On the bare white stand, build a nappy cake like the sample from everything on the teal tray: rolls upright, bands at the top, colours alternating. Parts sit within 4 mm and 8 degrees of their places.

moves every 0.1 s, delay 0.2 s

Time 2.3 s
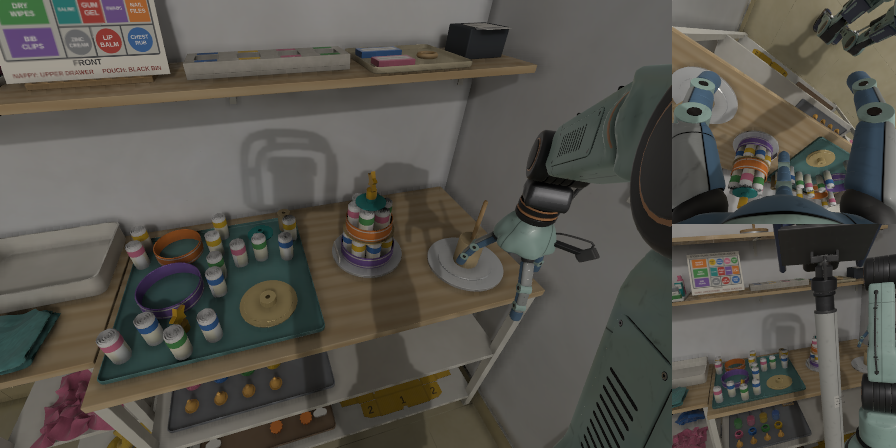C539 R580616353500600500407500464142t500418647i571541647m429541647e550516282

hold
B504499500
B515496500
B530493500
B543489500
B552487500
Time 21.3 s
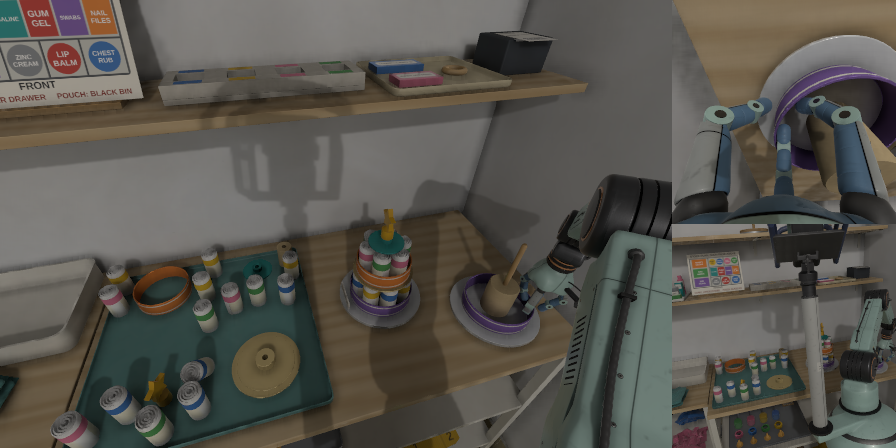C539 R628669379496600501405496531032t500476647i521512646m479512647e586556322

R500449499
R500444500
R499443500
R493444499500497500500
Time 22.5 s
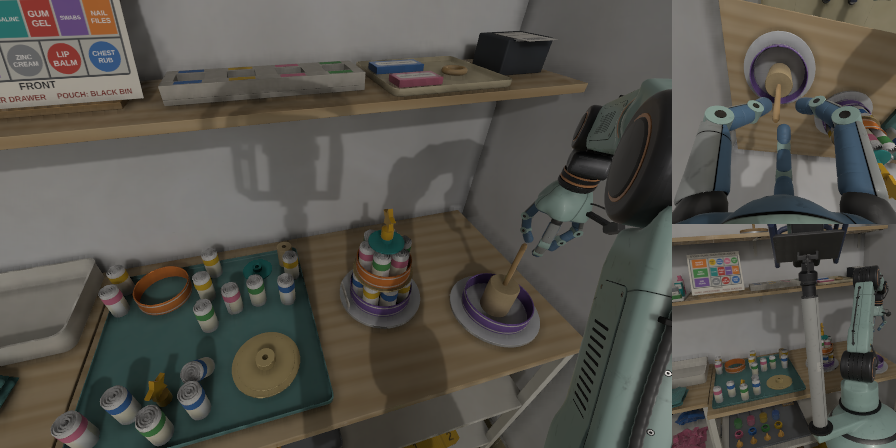C539 R602613375499600502400499503032t500476647i521512646m479512647e561525299

R436506497501483500500
R435509498501484500500
R434511498501484500500
R435511498501484500500
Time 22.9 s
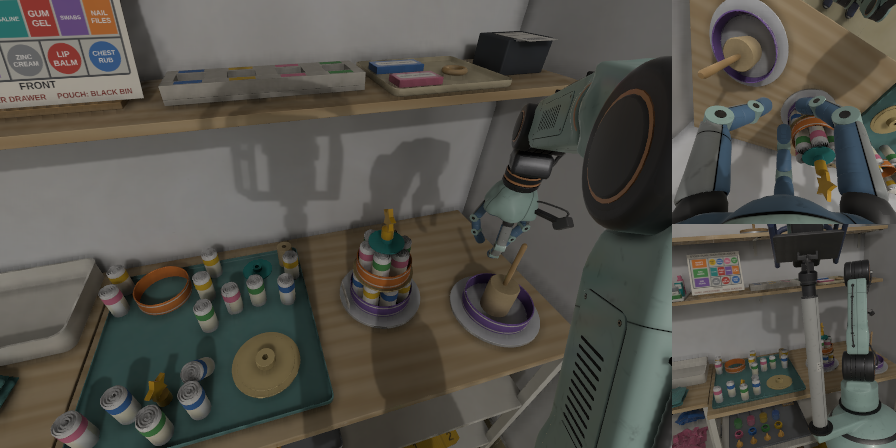C539 R574614373500600504403501477032t500476647i521512646m479512647e550521292

R435511499502483500500
R435511499502484500500
R435511499502484500500
R436512502501484500500
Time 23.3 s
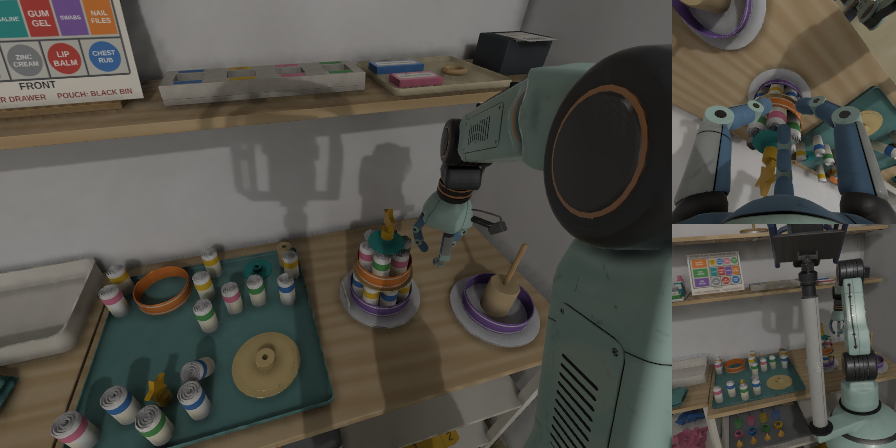C539 R546618373500600506411503454032t500476647i521512646m479512647e543520290

R438513507501486501500
R441516515501488501500
R445517522501490501500
R448519531501493501500
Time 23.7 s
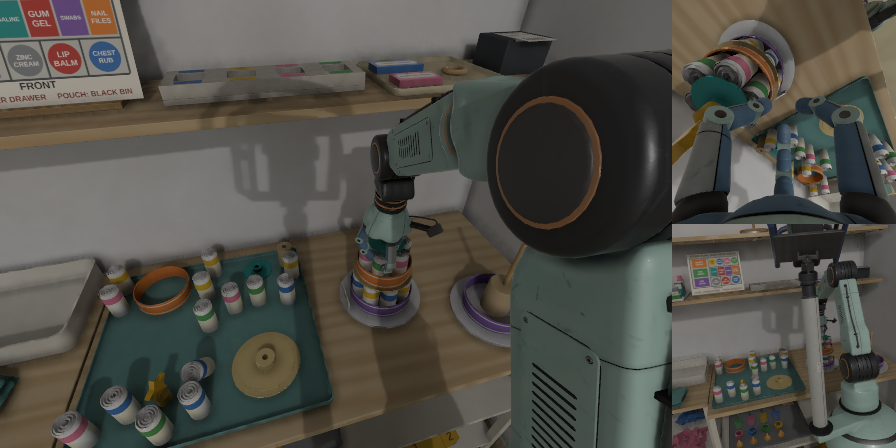C539 R518624375500600508424505436032t500476647i521512646m479512647e535523296

R451521537501495501500
R452523541501496501500
R454522542501496501500
R454522542501496501500
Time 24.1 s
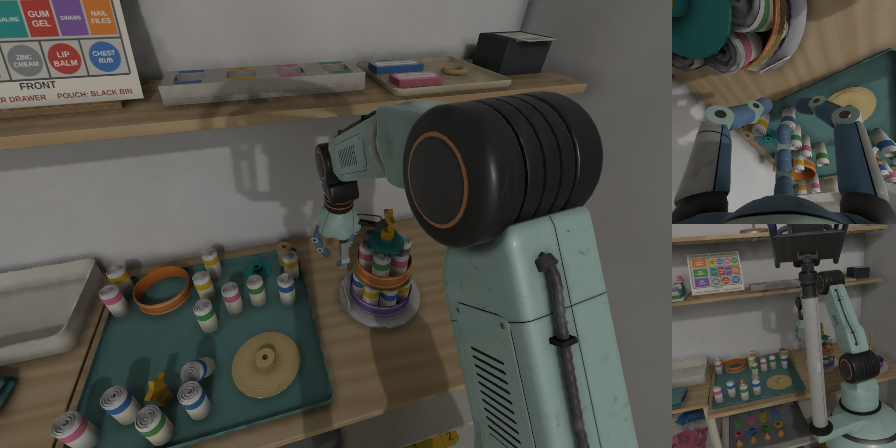C539 R496632388499600508431505428032t500476647i521512646m479512647e524536311

R455523542502496501500
R460524538502497501500
R466523532501498501500
R475521525501498501500
